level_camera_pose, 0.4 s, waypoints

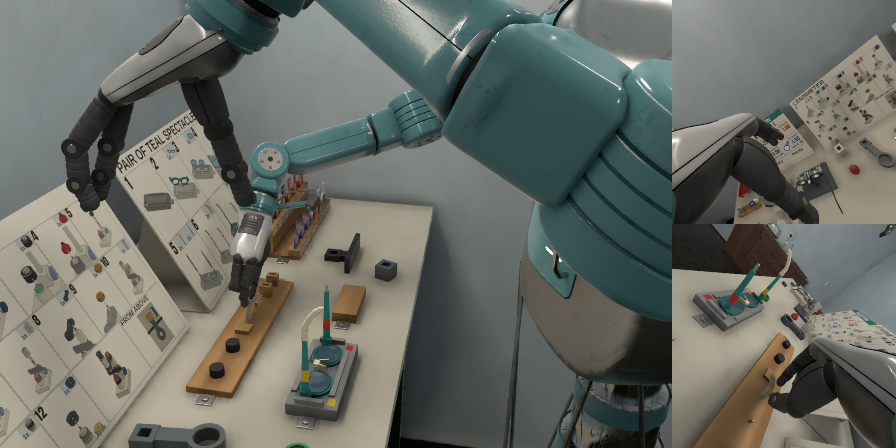R -142 545 936, -12 99 -6, -21 -8 -97, 5, tips 15 32 124, 15 61 126, 6 43 74. L -130 184 476, 0 100 0, 100 0 -4, 96, tips 15 12 123, 21 -106 124, 4 -106 125. Base. Camera 1361, 0 41 91, 100 -1 0
R464636484488599494479492403005t500500500i500500500m500500500 L468546369500600500600500496096t500500500i500500500m500500500 B500500500

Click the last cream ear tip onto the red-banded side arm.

R464643483488599493480491402005i500500499
